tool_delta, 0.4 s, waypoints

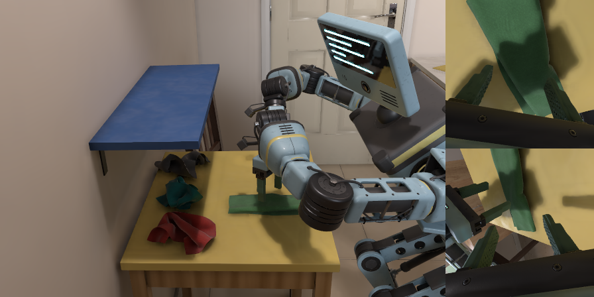R 139 594 1207, -5 71 -71, 4 71 71, 65. L 106 655 1063, -2 100 -1, 62 1 78, 75. Base. Camera 715, -2 44 90, 100 5 0

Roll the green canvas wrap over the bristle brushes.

R500499500 L501500503500500469494 B500500500
